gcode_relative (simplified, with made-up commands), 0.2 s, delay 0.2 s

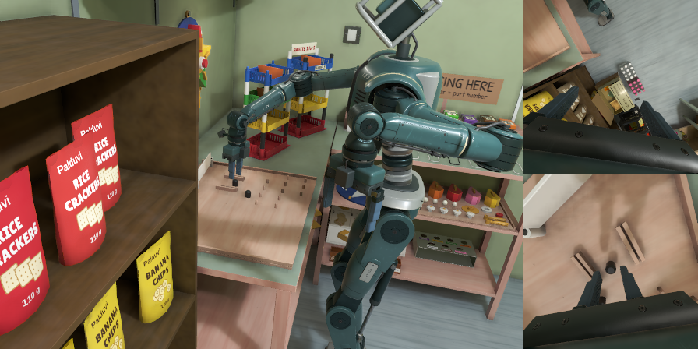R 535 -32 877, 0 0 -100, -32 -95 0, 34. L 120 558 1114, 1 0 -100, -79 61 -1, 110. Base. Camera 143 1417 1580, 18 -89 -42, -97 -23 7

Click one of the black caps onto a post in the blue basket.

T1 G91 G1 X0.1 Y0.2 Z-10.9
